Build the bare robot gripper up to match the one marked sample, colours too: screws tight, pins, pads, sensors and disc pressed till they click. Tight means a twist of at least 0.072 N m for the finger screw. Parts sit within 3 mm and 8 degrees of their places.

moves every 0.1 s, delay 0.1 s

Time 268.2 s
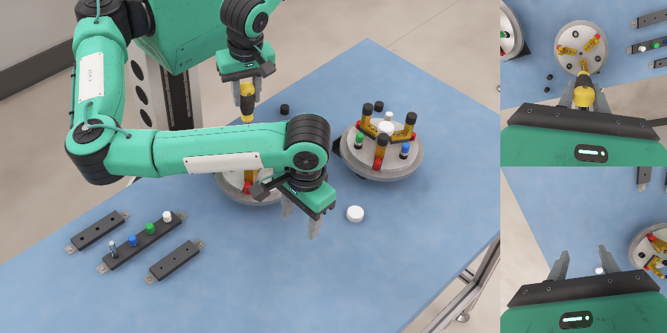C548 R525729415501600500434500575056e436694432 L500718488501600501400501493032e558631552

L499504501500559502500e523529487
L499504502500558502500e521529488
L498504502500558501500e518529489
L499504503500559501500e516529490
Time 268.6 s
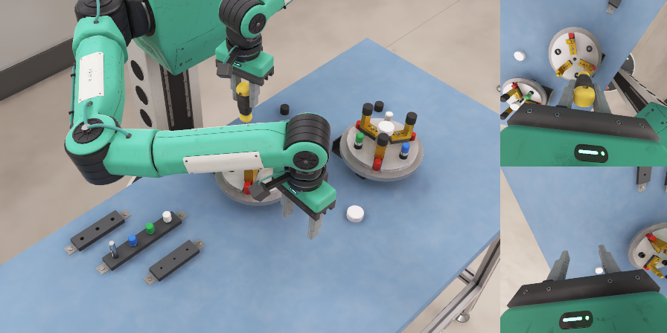C548 R525729415501600500434500575056e436694432 L499718488501600502430499572032e566642547

L499504503500559502500e516528491
L500504503500559502500e515528491
L500504503500559501500e513528491
L501504503501559501500e512527492
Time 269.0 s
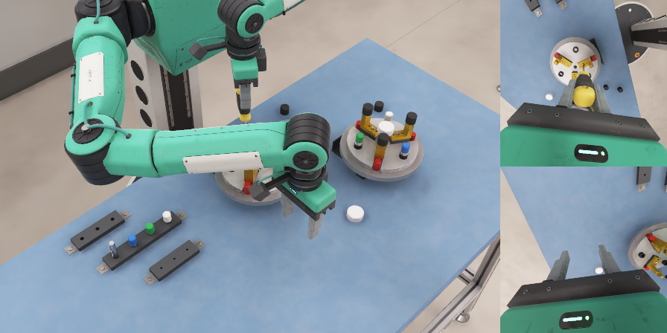C548 R525728415501600500434500575056e436694432 L499718488501600501511498599032e571652544

L501504502501559501500e510525493
L502504502501558501500e510525494
L502504502500558501500e509525494
L502505502500559501500e508524495
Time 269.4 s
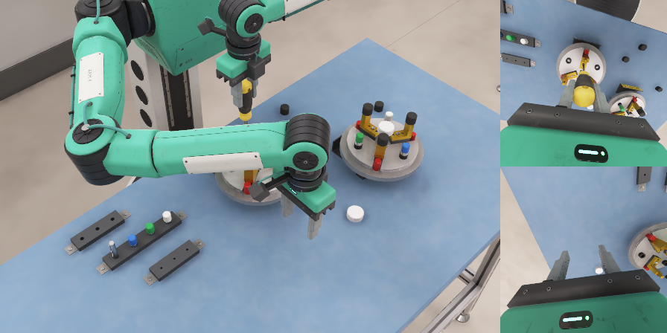C548 R525729415501600500434500575056e436694432 L499718489501600502584498555032e575661541

L502505502500557501500e506522495
L502505501500547501500e505519496
L501503501500532500500
L500498501500506500500
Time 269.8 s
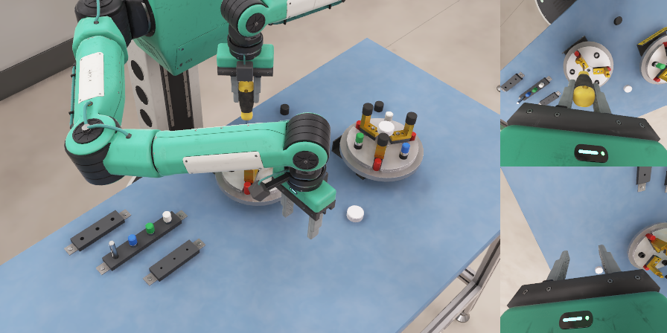C548 R525728415501600500434500575056e436694432 L500718489501600502598500483032e576667540

L500492501500481500500
L499491501499461499500
L498495502499448499500e496481505
L498498502500443500500e495480506
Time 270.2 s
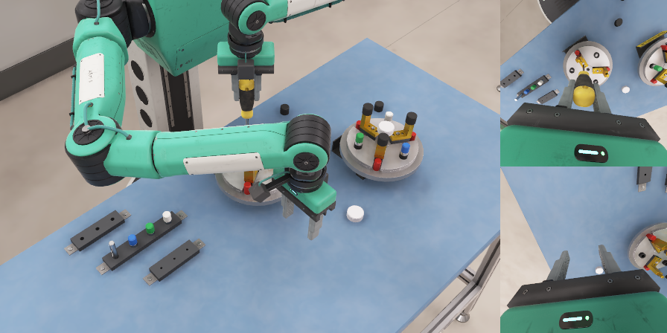C548 R525729414500600500434500575056e436694432 L499716489501600502598498519031e575661541

L498498501500441500500
L499499500499442500500
L499499500499442499500e493480506
L499499501500442499500
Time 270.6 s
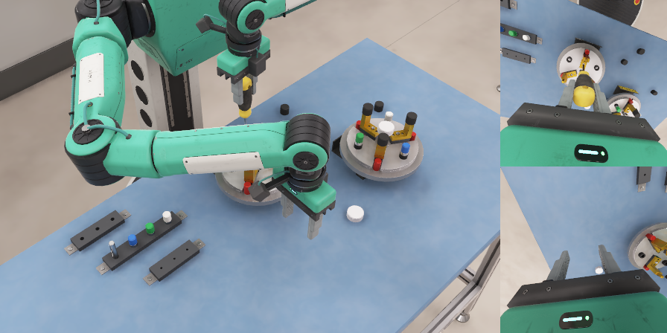C548 R525729414501600500434500575056e436694432 L499716488501600502557498582031e573655543

L499498500499442499500
L501499500499441500500e490478508
L501499500499441500500
L501498500500442500500
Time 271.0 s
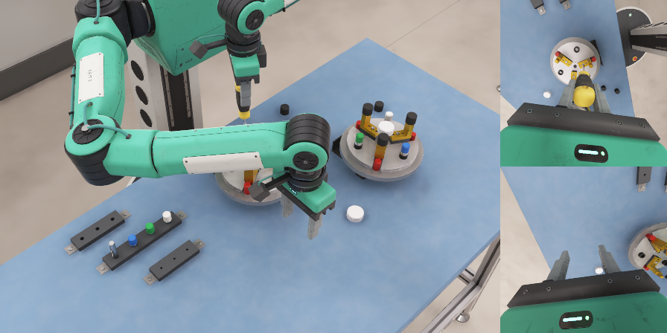C548 R525728414500600500434500575056e436694432 L499716488500600502461498592031e567642548

L502498500500442499500e485478508
L502499501499442499500
L501499502499442499500e480477510
L502499502500442499500
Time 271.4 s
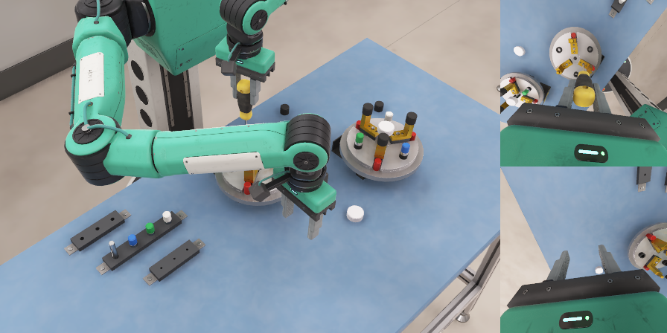C548 R525729414500600500434500575056e436694432 L499716487500600501408500539031e562634551

L503498502500442499500
L502499502499442500500e474477510
L501501503499442499500
L501500503500442499500
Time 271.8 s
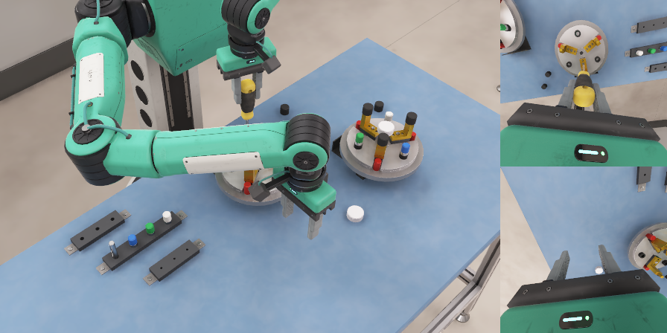C548 R525729414500600500434500575056e436694432 L500716487500600501417501444031e548621557

L501499504500444499500
L501499503500454499500
L501499503500466500500
L501499502500482500500e495499500
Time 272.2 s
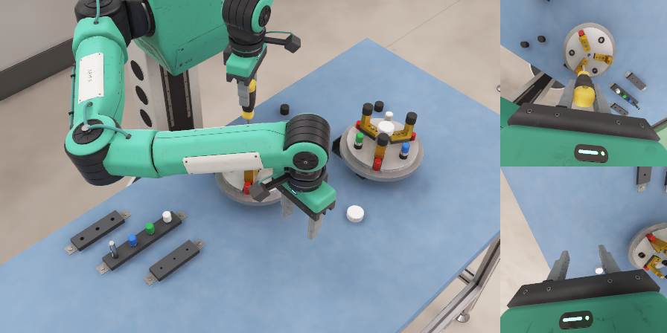C548 R525728414501600500434500575056e436694432 L500717488501600501472502404031e538616560

L501499502500494500500
hold
hold
L499505501499502500500
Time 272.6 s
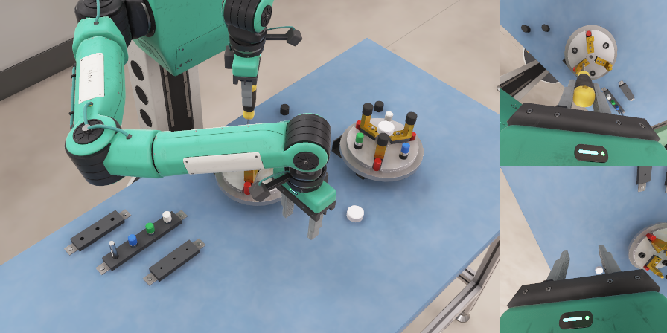C548 R525729414500600500434500575056e436694432 L501717488501600502489502401031e537615561

L499510501499505500500
L500507501500511500500
L500504501500516500500
L500504501500522501500
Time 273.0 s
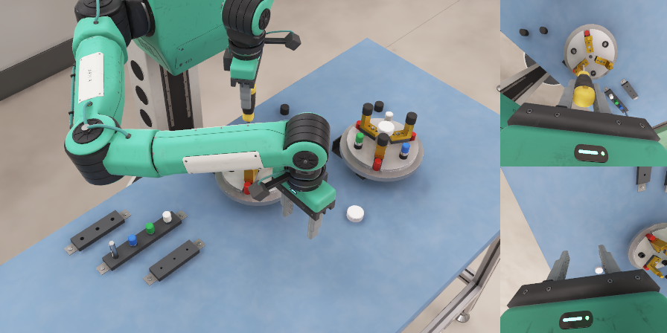C548 R525728415501600500434500575056e436694432 L500718488501600502477502403031e539617559

L500504501500527501500
L500504500500529501500
L500504500500529501500
L500504501499529501500
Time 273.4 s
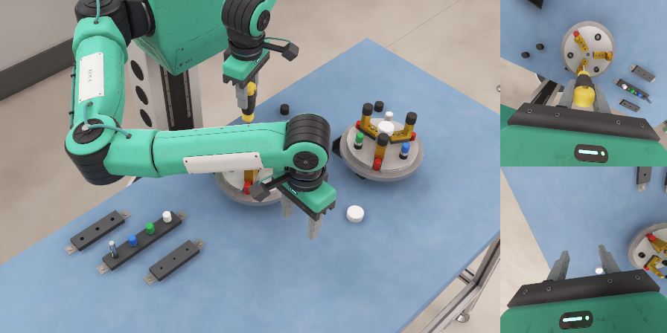C548 R525729415501600500434500575056e436694432 L500718488501600502442502419031e546621556

L500504501499529501500
L499504501500529501500
L499504501500529501500
L499504501500529501500
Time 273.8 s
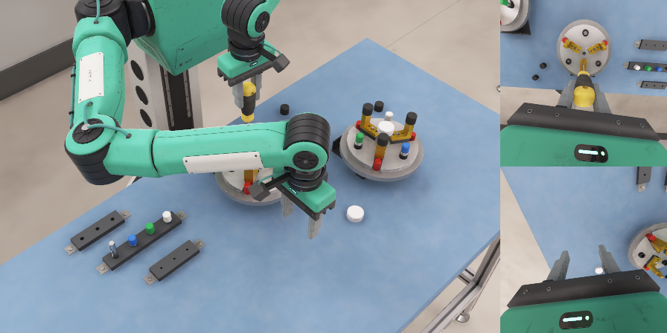C548 R525728415501600500434500575056e436694432 L500718488501600502413502451031e553626554

L500504501500530501500
L500504501499530501500
L499504501499529501500e512514493
L499504501500529501500e511513493
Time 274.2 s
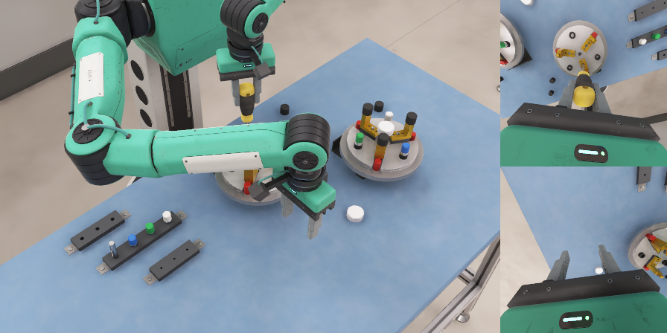C548 R525728415501600500434500575056e436694432 L500718488501600502400501492031e558631552

L499504501500529501500
L499504501500529501500
L499504501499528501500
L500504502499522501500
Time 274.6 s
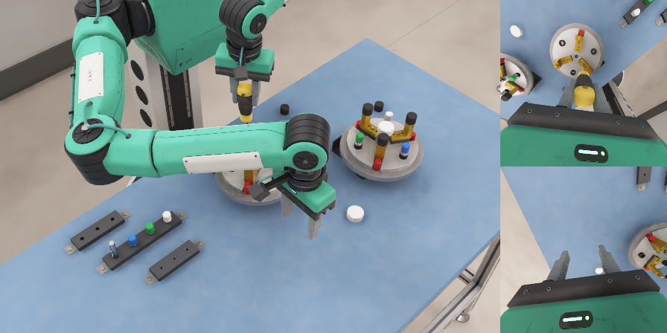C548 R525729415501600500434500575056e436694432 L499718487501600502404501530031e561635550

L500504501499515501500
L500504501500511501500
L500504501500510501500
L500504501499510501500
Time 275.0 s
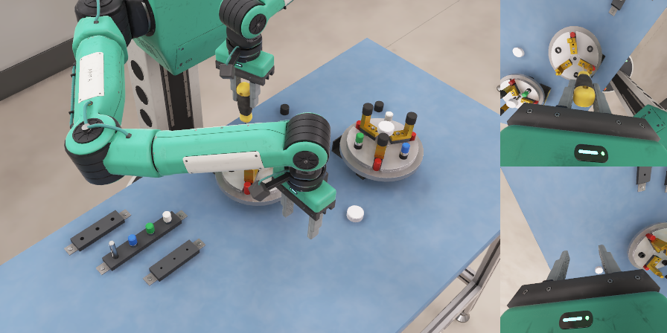C548 R525728415501600500434500575056e436694432 L499718488501600502416500554031e564639548

L500504501499510501500
L499504501499510501500
L499504501499511500500
L499504501499511501500
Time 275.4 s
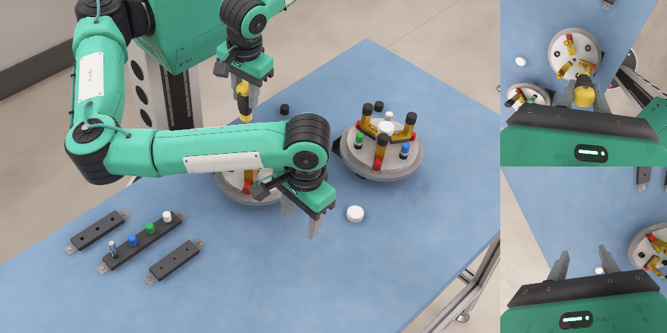C548 R525728415501600500434500575056e436694432 L499718488501600502424499565031e565641548

L500504501499510501500
L500504501499510501500
L500504501499510501500
L500499501500497500500
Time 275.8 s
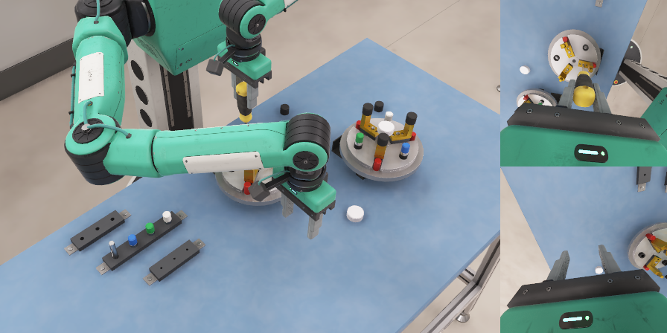C548 R525728415501600500434500575056e436694432 L499718488501600502433499574031e566642547

hold
hold
hold
hold
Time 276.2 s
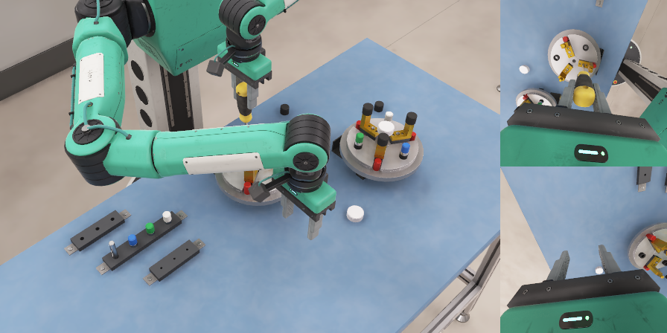C548 R525729414501600500434500575056e436694432 L499718488501600502431499572031e566642547

R500496508501500498500 L500493502
R500492517503500496500 L502486502499500501500
R501486531506500493500 L509480504496499504500
R502479545509500490500 L520477507493498507500
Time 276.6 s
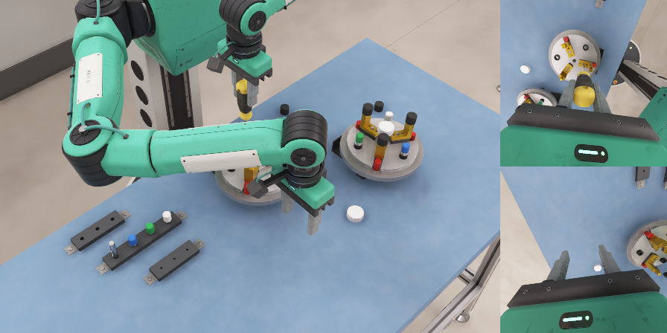C548 R525727417503600502434500575056e434694431 L499716488500600502431499572031e567641548

R503473556511500487500 L535483510488498513500
R504470563513500486500 L547491511484497518500e564524557
R504469565514500485500 L552495513483496521500e564535565
R503467565514499485500 L551494513484497520500
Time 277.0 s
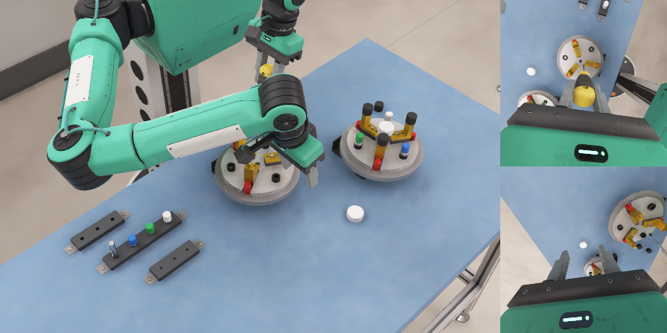C548 R527715443524595520434501576056e426697430 L516709491478596481428497569031e594649575

R501466563514499485500 L545492511485497518500
R500467561514500485500 L539492510487497516500
R500471555513500487500 L531495508490498513500
R501477548511500489500 L524498506492499510500
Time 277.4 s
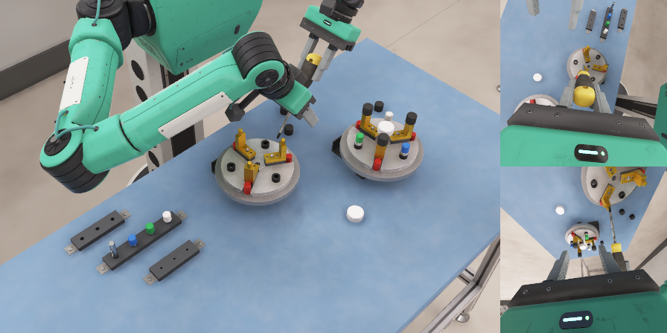C548 R527701470544582537435501576056e423700430 L535706495456580461426492567031e609667598

R501484537509500491500 L516499504495499506500
R500489528507499493500 L510499503497499504500
R502497519504499495500
R505505513
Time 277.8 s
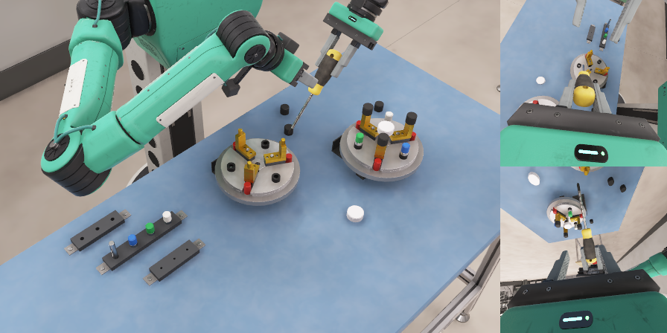C548 R528695483552572545435500576056e424702430 L542706497449573455426490567031e611673605

R510514512e510506501 L499499500
R514518514e512506501
R512516512
R507510508
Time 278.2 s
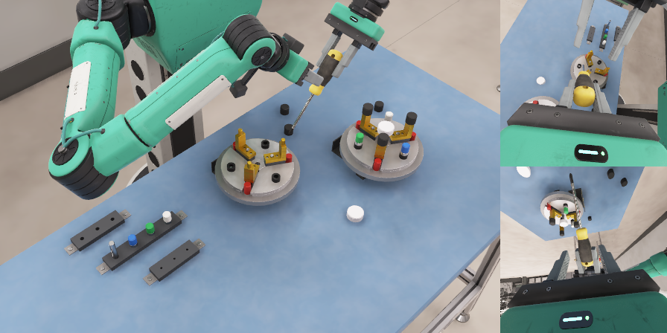C548 R533701489553571547434500575056e428705431 L542706497449573455426490567031e611673605

R502505504
hold
L499499501
hold
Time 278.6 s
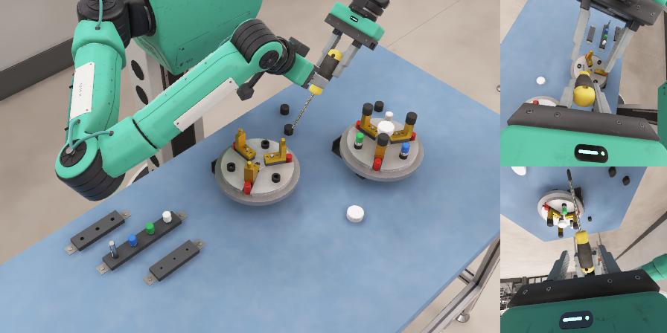C548 R534703491553571547434500575056e429705431 L542706497449573455426490567031e611673605

hold
hold
hold
R499499500 L498499500
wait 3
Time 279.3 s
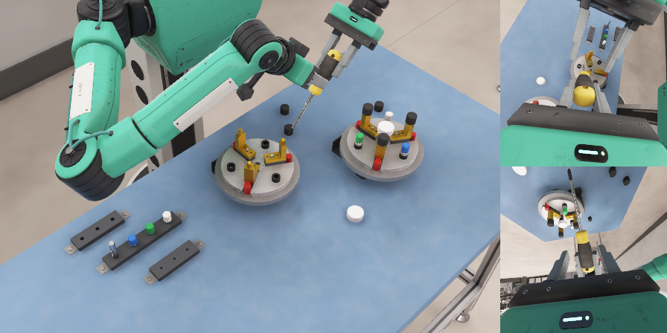C548 R534703490554571546434500575056e429705431 L541706497449573455426490567031e611673605

R502504504
R506509508
R510513511500499500500
R512515512
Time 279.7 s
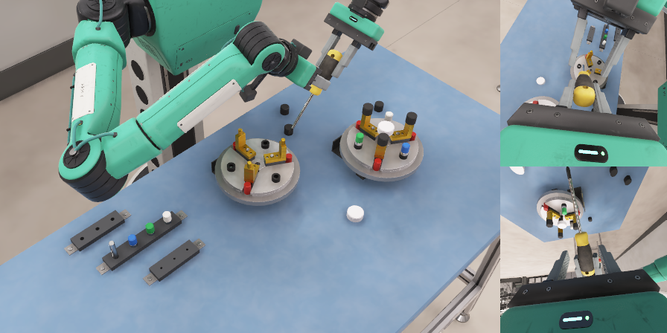C548 R537707493553571547434500575056e432707431 L541706497449573455426490567031e611673605

R510513510
R506508507
R502504504
hold
